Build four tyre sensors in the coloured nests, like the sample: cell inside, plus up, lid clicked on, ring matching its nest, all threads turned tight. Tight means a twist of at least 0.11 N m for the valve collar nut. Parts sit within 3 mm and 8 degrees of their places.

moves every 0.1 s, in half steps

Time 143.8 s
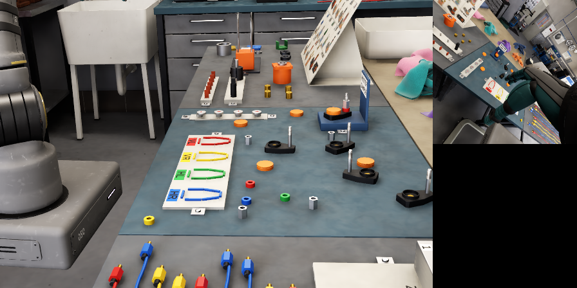C521 R435533577500600500599500483081t513490603i518589604m503590605e403508503

R502498496
R502504496
R502518496e500518500
R502534496e500536500
R502540496e499548502
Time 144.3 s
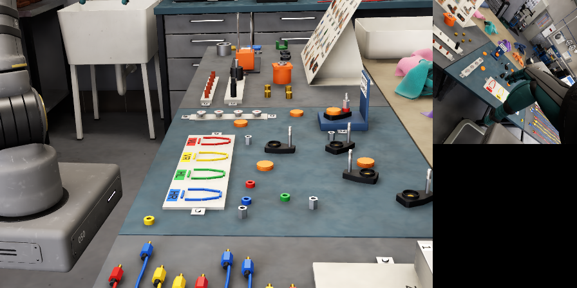C521 R435536577500600500599500483081t513490603i518589604m503590605e403511503

R502532496e499540502
R501518498
hold
hold
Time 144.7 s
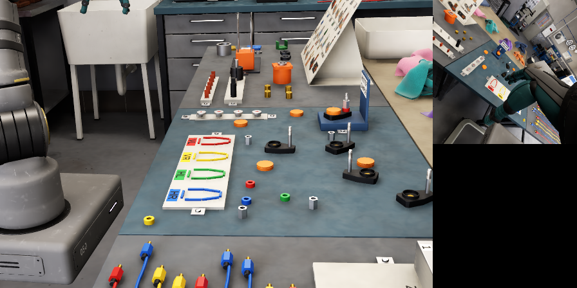C521 R434540577500600500599500483081t513490603i518589604m503590605e403516503

R504500497
hold
hold
hold
hold
Ri501500500
Rm501500500
Ri502500500m502500500
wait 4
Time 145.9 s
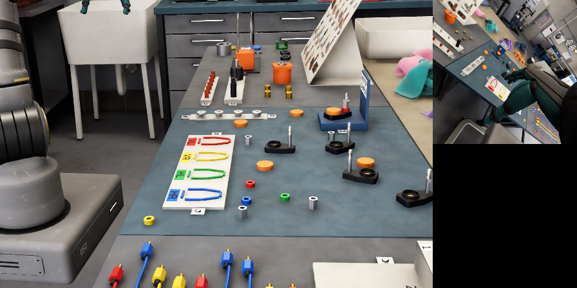C521 R435541577500600500599500483081t513490603i520589604m505590605e403516503

R521494494500492500500t500501500i500497501m500499500
R545490491502482501500t500506501i500491501m500493500
R588490485502468501500t500511501i500486501m500488500
R621494479500454500500t500514501i500488500m500488500
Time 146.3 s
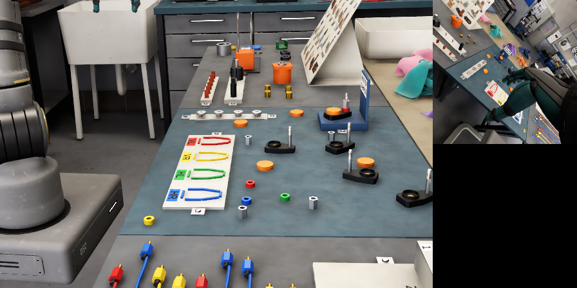C521 R444540576500600500600500495069t513498604i520577606m505581605e405515500

R646496473500442500500t500507501i500502500m500497500
R658498468500436500500t500509500i500498500m500496500
R661498458503434499500t500501500m500498500
R660498449503432499500t500502500i500497500m500495500
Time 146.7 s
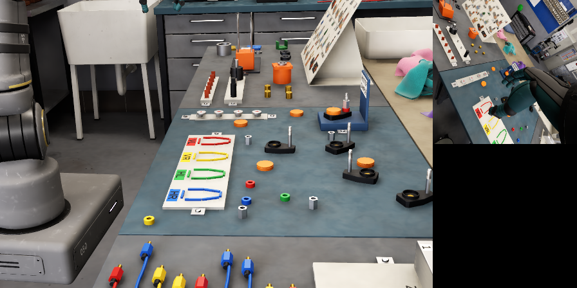C521 R470540571499600499595501532057t513506605i520574606m505576605e411513493

R657498438503432499500t500501500i500501500m500499500
R652498430503430499500t500513499i500496500m500494499
R649498422504430497500t500499500i500499500m500498500
R648496414504430497500t500503500i500498500m500496500
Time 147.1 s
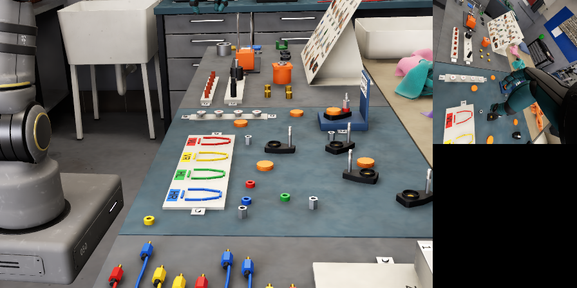C521 R495540559498600499574502567050t513510605i520573606m505572605e416514495

R648496412504430497500t500494500m500501501
R642500414502430496500m500501500
R623522417504434497500
R601546425503442499500
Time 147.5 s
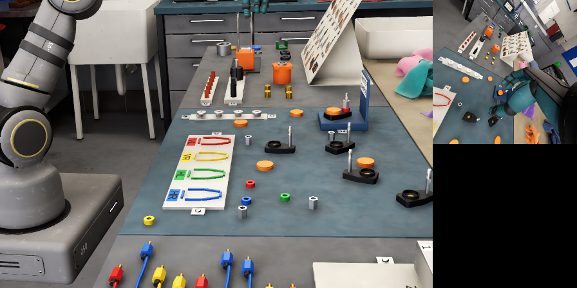C521 R518541545500600499542501591054t513506605i520573606m505572605e437523504

R571572446503460499500
R546588469e536526504
R523596489500492500500e497502514
R508598497e483492516
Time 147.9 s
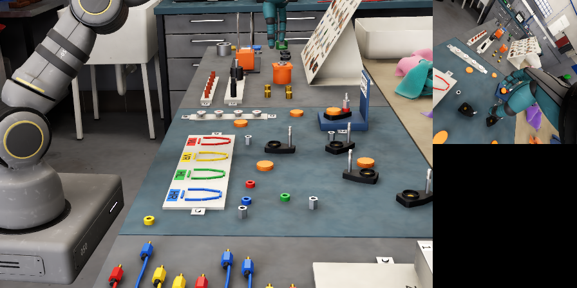C521 R526556540500600500529500596054t513506605i520573606m505572605e447529503

R501598498e479490512
R499598497500500500500e484492510
R498598499e488496510
R498596499
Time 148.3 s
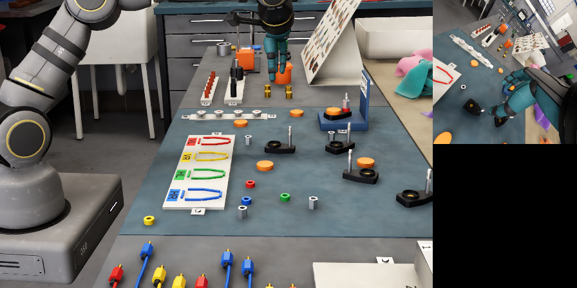C521 R526573540500600500529500596054t513506605i520573606m505572605e444527505

R498588499
R499572497
R501544498
R501520498
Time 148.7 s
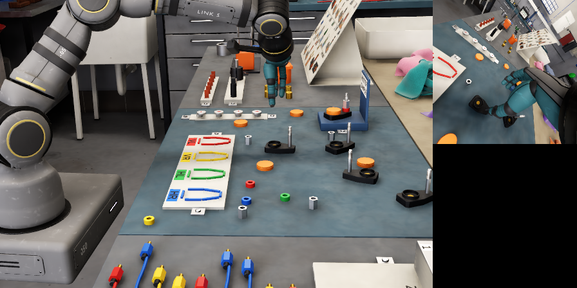C521 R526585540500600500529500596054t513506605i520573606m505572605e444528506

hold
hold
R499500497
hold
hold
hold
R501498498
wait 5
R500498496
hold
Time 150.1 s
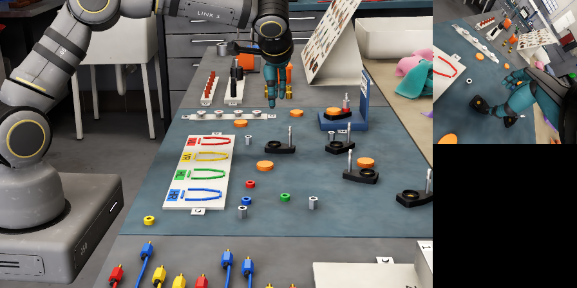C521 R526585540500600500529500596054t513506605i520573606m505572605e444528506

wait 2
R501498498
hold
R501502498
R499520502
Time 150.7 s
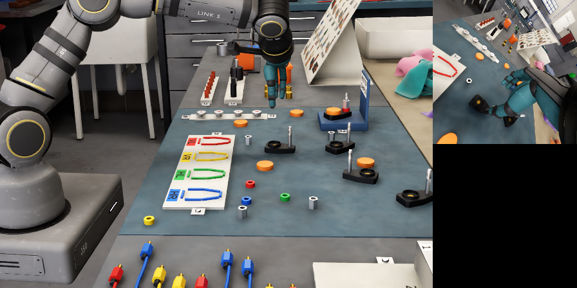C521 R526585540500600500529500596054t513506605i520573606m505572605e444528506

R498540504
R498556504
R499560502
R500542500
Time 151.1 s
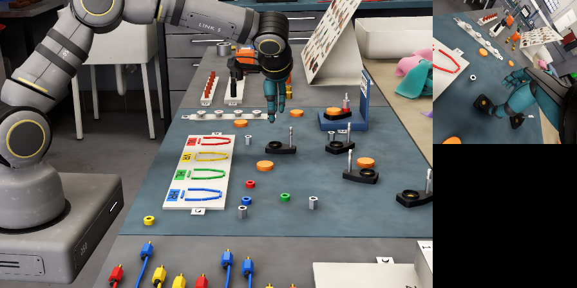C521 R526594541500600500529500596054t513506605i520573606m505572605e446529507

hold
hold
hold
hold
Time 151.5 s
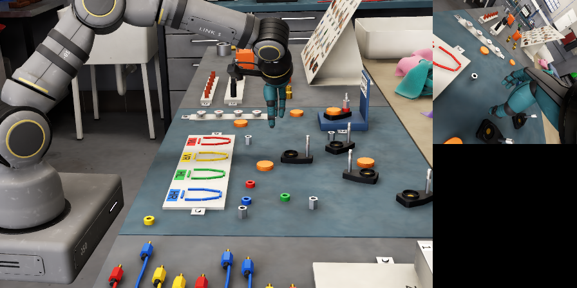C521 R526596541500600500529500596054t513506605i520573606m505572605e446530507

hold
hold
R508496484
R518492464
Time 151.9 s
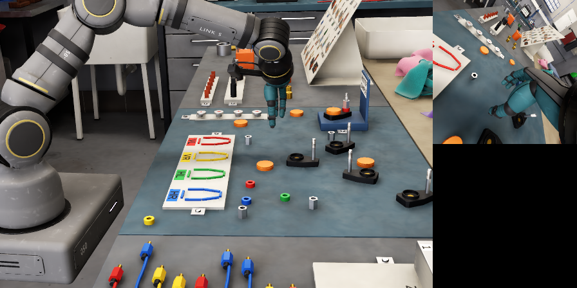C521 R527596540500600500529500596054t513506605i520573606m505572605e446530507

R533492432e525514485
R544494410500502500500
R543502412
R533508432
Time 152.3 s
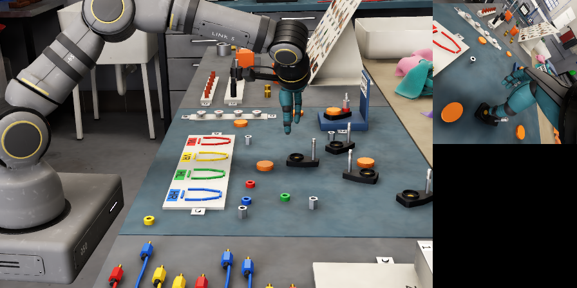C521 R533595527500600500530500595054t513506605i520573606m505572605e451533504

R519508460
R509504482
hold
hold
hold
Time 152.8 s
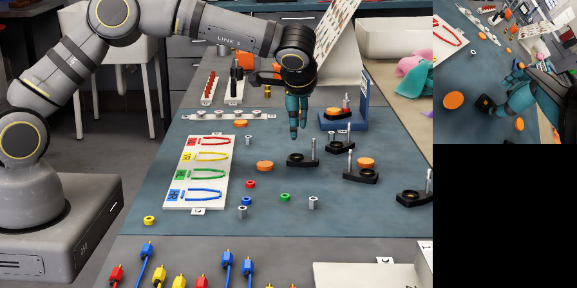C521 R535596523500600500530500595054t513506605i520573606m505572605e454534502

R500524496
R502550492501498498500
R502576492
R502582492500498500500
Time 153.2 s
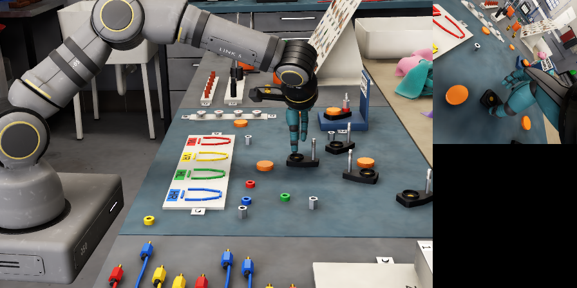C521 R535605522500600500529500596054t513506605i520573606m505572605e455536502

R500570496
R500550496
R499526497
hold
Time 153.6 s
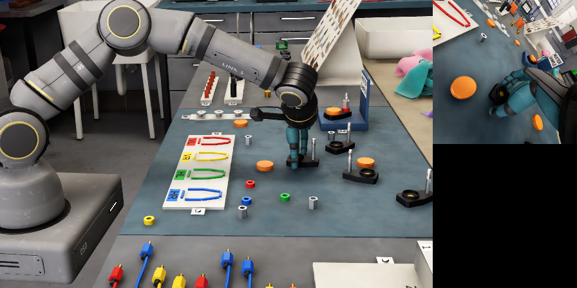C521 R535612522500600500529500596054t513506605i520573606m505572605e458539502

hold
R500500500t500502500i500499500m500497501e499504506
R501494498t500504500i500497500m500495501e496502507
R500492500m500495500
Rt500504500i500496500m500495500
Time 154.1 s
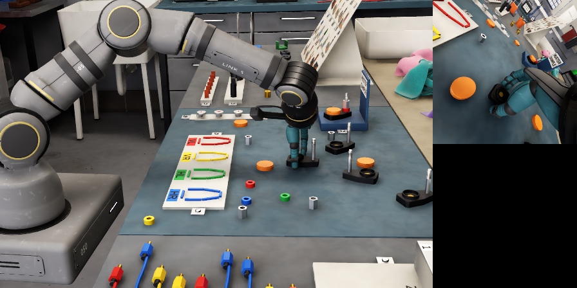C521 R535612522500600500529500596048t513509605i520570606m505569606e457539503

Rt500504500i500496500m500494500
Rt500504500i500496500m500495500
Rt500504500i500495500m500494500
R499498497t500504500i500495500m500494500
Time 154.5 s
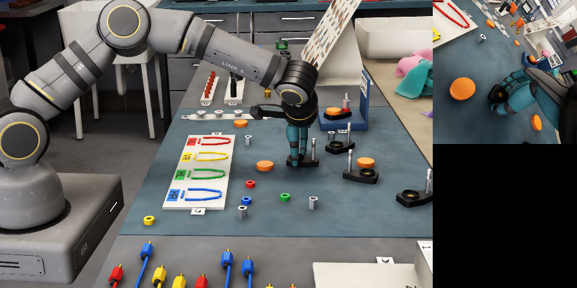C521 R535611522500600500529500596039t513513605i520566606m505562606e457539503

Rt500504500i500494500m500494500
R499494497t499500500i500494500m500499500
R494476499i500494500
R481456502500498500500
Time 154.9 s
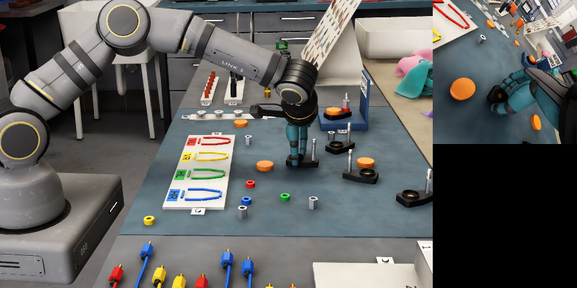C521 R535610522500600500529500596034t512513605i520559606m505560606e457538503

R438450512500492500500t501512498i500495499m500493498
R391460523500486500500t503523495i499491497m500489496
R355476529500482500500t504530492i498487496m500486495
R338488532500480500500t503528492m500489496
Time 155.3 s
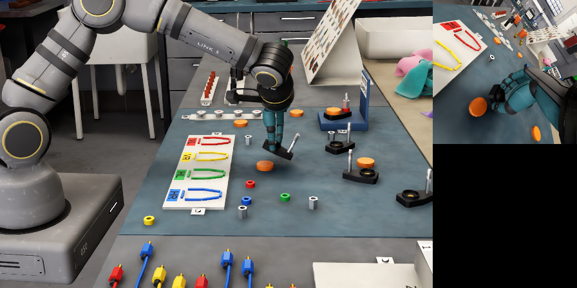C521 R520603525501600500523500597030t513516604i520559606m505557605e445527502

R335496533499480502500t503528491i498485495m499487495e389430468
R339502533501480503500
R372512525501484503500i498484495
R412520517499488502500
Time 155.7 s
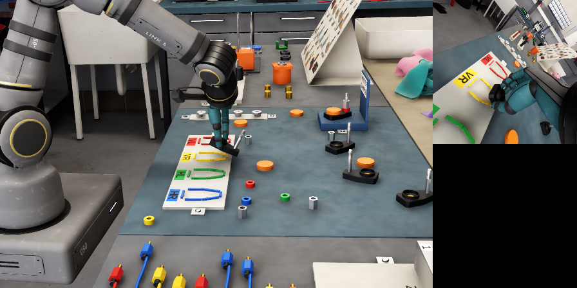C521 R494604531501600501512499599029t513517604i520559606m505557605e427516495

R454518509
R479510503499496502500
R494504499
hold
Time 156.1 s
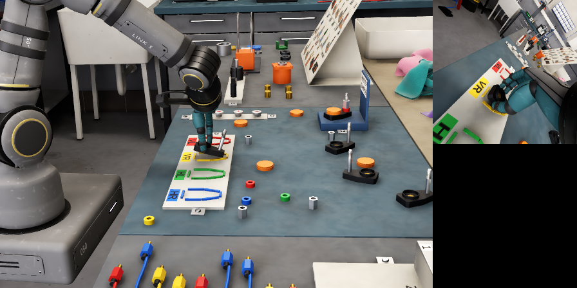C521 R488606532501600500509500600029t513516604i520559606m505557605e425515493

hold
hold
hold
hold
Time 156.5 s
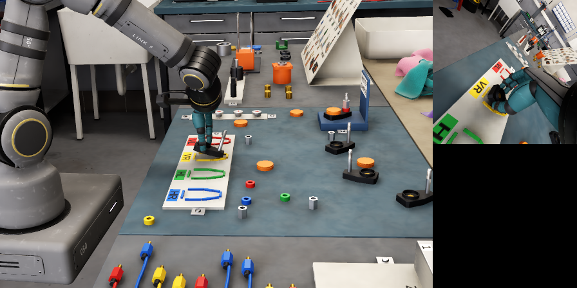C521 R488606532500600500509500600029t513516604i520559606m505557605e425515494

hold
R503510499500502500500
R504518502
R504524500500504500500
R503522499t502525492i499487496m500484493
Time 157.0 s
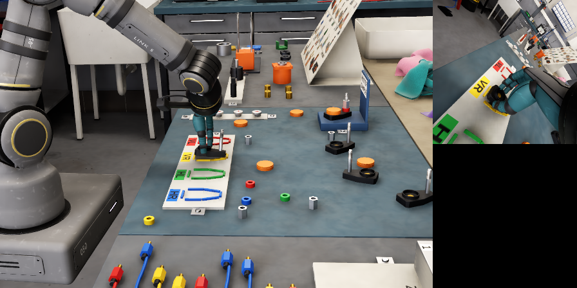C521 R488608533500600500510500600027t513518604i519556605m505558606e426516495

hold
R501514498499500502500t502526492i499488496m500486494
hold
hold
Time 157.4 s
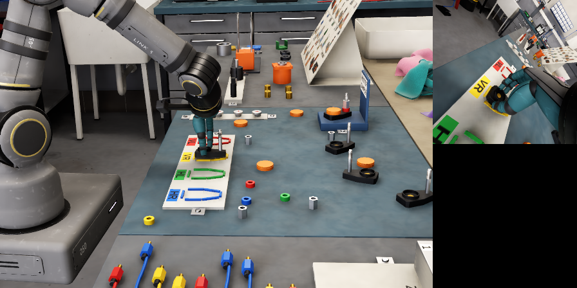C521 R488608533501600501511499599027t513516604i520555605m505557604e426516495

hold
R502496496
R502482496
R501480498
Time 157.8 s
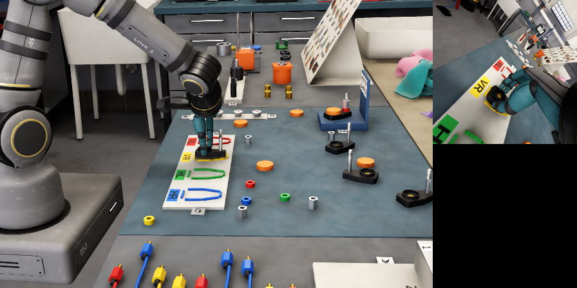C521 R488608533500600500510500599027t512517604i520555605m506558605e426516494

hold
hold
hold
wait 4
Rt504527492i498489497m499485494
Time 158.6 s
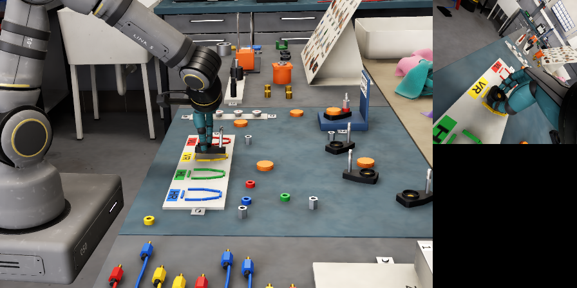C521 R488606533500600500510500599027t512517604i520555605m506558605e425515494

hold
hold
hold
R518490500
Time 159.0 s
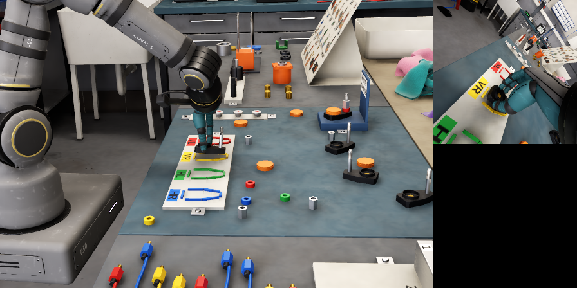C521 R488606533500600500510500599027t513518604i520556605m505558606e425515494

R541482502
R585482508
R621488512e582548560
R648496516e603570563
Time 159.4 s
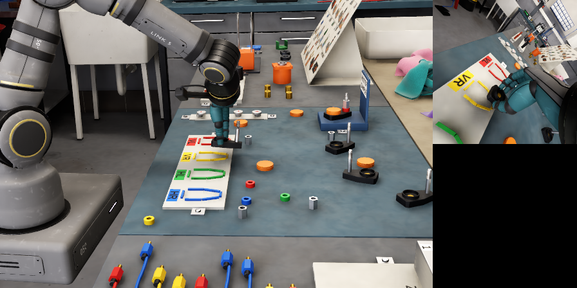C521 R500603534500600500510500599027t513518604i520556605m505558606e432519499

R652502516e608582553
R623516513e593578532
R587528509e569564518
R547534505
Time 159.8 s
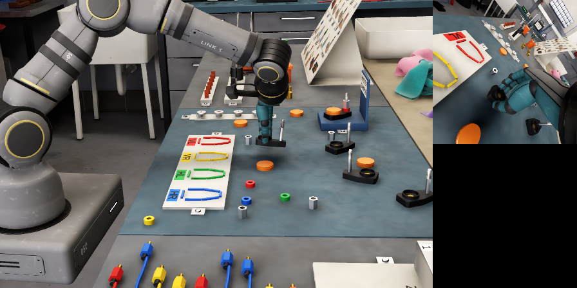C521 R522605537499600499510501599027t513518604i520556605m505558606e449532507

R521532502
R507522499
R501510498
hold
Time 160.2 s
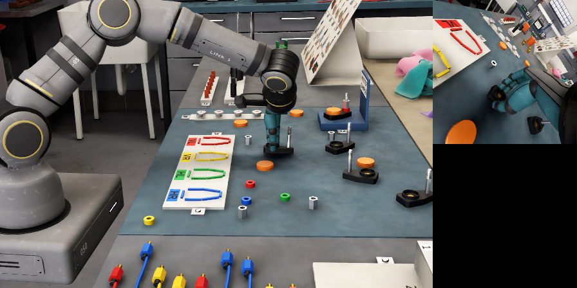C521 R525609537500600500510500599027t513518604i520556605m505558606e452535507

hold
Rt502513497i499493498m500491497
Rt500501500i500499500m500499500
Rt500499500i500501500m500501500
Rt500499500i500502500m500502500
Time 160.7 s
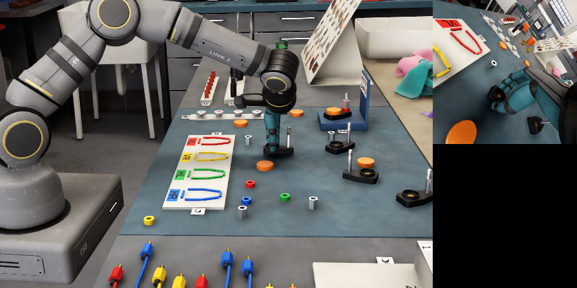C521 R525609537500600500510500599029t513516604i520557605m505558606e452535507

Rt500499500i500503500m500503500
Rt500498500i500503500m500504501
Rt500493500i500510500m500511500
Ri500510500m500510500
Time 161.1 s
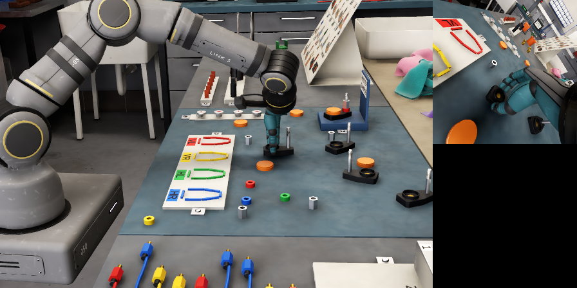C521 R525610537500600500510500599037t513513604i520562605m506563606e452535507

Rt500496500i500507500m500506499
Rt500499500
Rm500499500
Rt500501500
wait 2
R499506497500498500500
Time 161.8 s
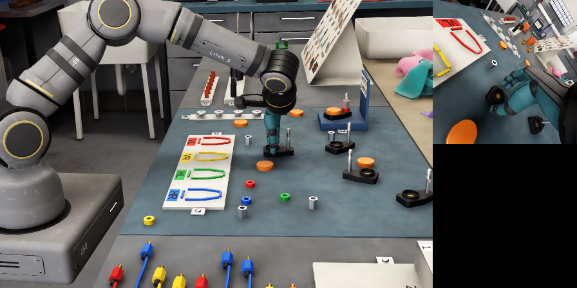C521 R525610537500600500510500599046t513510604i520569605m506569605e452535507

R500510496500496500500
R500510496
hold
hold
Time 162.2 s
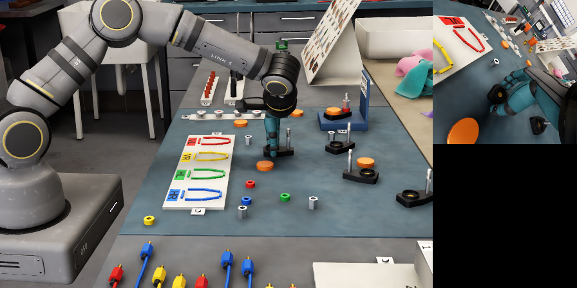C521 R525611537500600500509500600046t513510604i520569605m506569605e453536507

hold
Rt500503500i500497500m500497500
Rt500505500i500495500m500495500
Rt500505500m500495500
Rt500504500i500495500m500495500
Rt500504500i500495500m500495500
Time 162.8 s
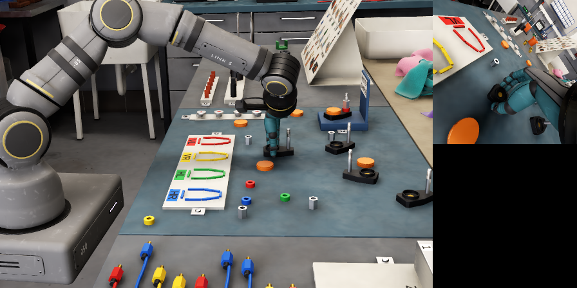C521 R525611537500600500509500600036t513515604i520564605m505563605e453536507

Rt500504500i500494500m500495500
Rt500499500i500494500m500499500
Rt500509498i499496499m500496498
Rt501520495i498492498m500491497
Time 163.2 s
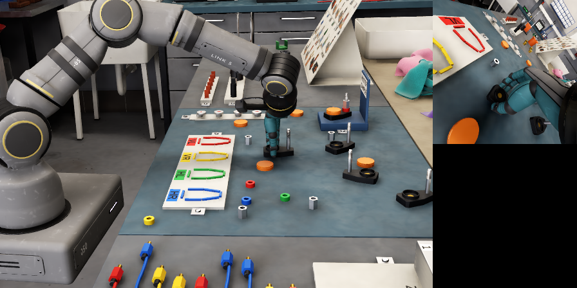C521 R525611537500600500509500600033t513514605i521560606m506560605e453536507

Rt503529491i498489496m499488495
R499496497t503527492i499488497
R497480496t503527492i499486496m499486495
R488462497
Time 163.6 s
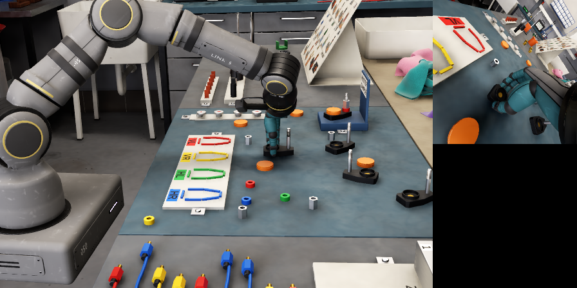C521 R524611537500600500509500600030t513517604i520560605m505560605e452536507

R459448493m500487496
R423446489
R387462485
R366480483
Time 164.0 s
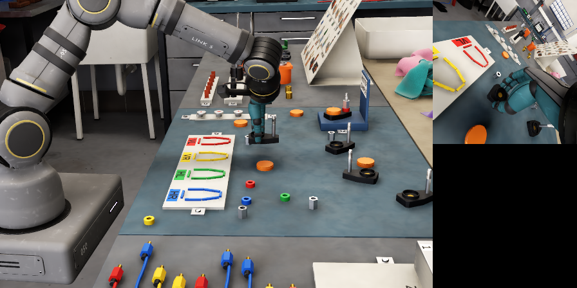C521 R514603535500600500509500600030t513517604i520560605m506560605e442526504

R359494483
R366502483
R400516487
R437528492499500502500
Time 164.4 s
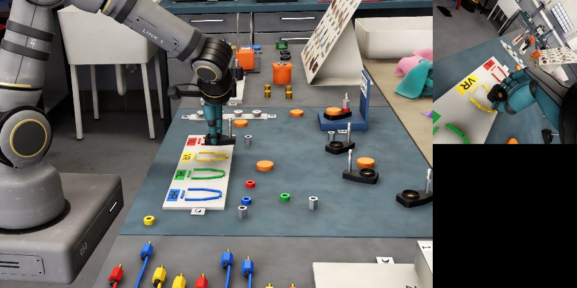C521 R492603533501600500509500600030t513517604i520560605m506560605e426516494

R471524495
hold
hold
hold
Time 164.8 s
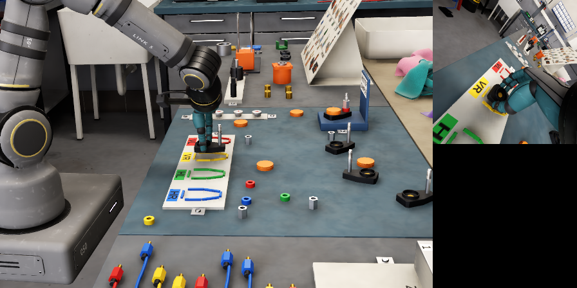C521 R488606532500600500509500600030t513517604i520560605m506560605e425515493

R501500498
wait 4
R501508498
R501518498
R501522498e511506519
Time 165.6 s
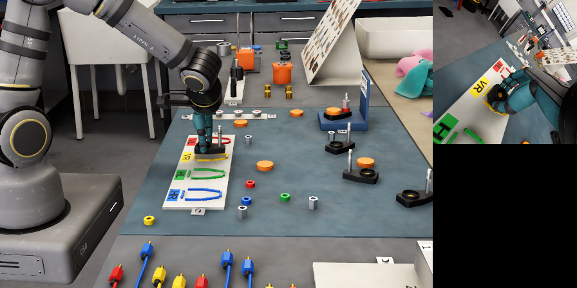C521 R488607532500600500509500600030t513517604i520560605m506560605e426515494

R501520498
R500512500
R501506498
hold
